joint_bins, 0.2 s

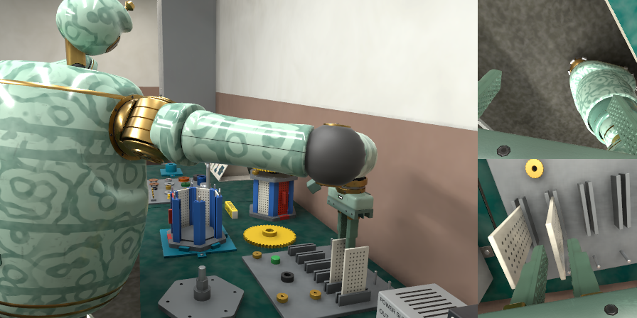R joints 69 86 -67 103 116 -98 -94, 415 -498 133, 0 0 -100, 63 78 0, 22. L joints 149 80 -117 118 156 -133 87, 382 399 323, 0 1 -100, 0 -100 -1, 110. Torso joints 270. Base. Camera -400 -737 487, 82 54 -20, 55 -83 1

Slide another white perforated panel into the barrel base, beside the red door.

127 127 127 127 126 131 127 51 128 128 128 128 128 128 128 255 128 128 128 128
